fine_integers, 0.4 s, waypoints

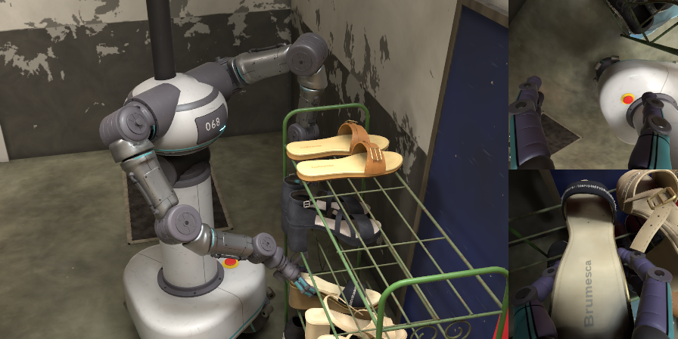R 378 34 366, 67 39 -64, 51 -86 0, 40, tips 0 -28 95, 8 24 97, -8 24 96. L 220 240 488, 0 0 -100, 0 -100 0, 83, tips 0 50 96, 8 -49 97, -8 -49 97. Camera 980 -1048 1371, -51 71 -48, 82 57 -3
37795,3382,36625,-25627,-6996,-12097,4040,0,-2790,9506,760,2403,9658,-760,2356,9628,22035,23998,48814,31415,13,-10,8320,0,5004,9598,760,-4936,9670,-760,-4936,9670

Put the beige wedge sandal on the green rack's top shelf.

37566,3234,37017,-25476,-6951,-12343,2580,0,849,7841,760,-615,8369,-760,-714,8315,22027,23998,48814,31416,14,-3,8320,0,5004,9598,760,-4936,9670,-760,-4936,9670
